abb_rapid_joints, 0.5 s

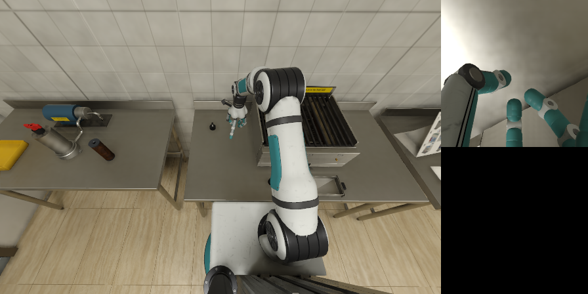R joints -9 50 83 0 48 99, 674 97 124, 0 0 -100, 0 -100 0, 23, tips 0 -20 147, 113 -37 129, 12 16 146, -12 16 146, -113 -36 129. Torso joints 713. Base. Camera 14 188 886, 54 0 -84, 1 -100 0
MoveAbsJ [-8.9,49.7,82.5,-0.1,47.9,99.0], vmax, fine, tool0;
g_MoveTo 23.4;
Set_thumb [0.0,-19.9,146.7];
Set_index [112.9,-36.7,129.0];
Set_middle [11.7,15.9,146.3];
Set_ring [-11.7,15.7,146.4];
Set_little [-112.5,-36.5,129.4];
Set_torso [713.4];
Set_base [0.0,0.0,0.0];

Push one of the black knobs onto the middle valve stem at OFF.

MoveAbsJ [-9.0,49.3,82.6,-0.1,48.1,99.0], vmax, fine, tool0;
g_MoveTo 23.7;
Set_thumb [0.0,-19.7,146.2];
Set_index [112.9,-36.9,128.9];
Set_middle [12.0,16.1,146.5];
Set_ring [-12.0,15.9,146.6];
Set_little [-112.9,-36.8,128.6];
Set_torso [663.1];
Set_base [-0.1,-0.2,0.0];
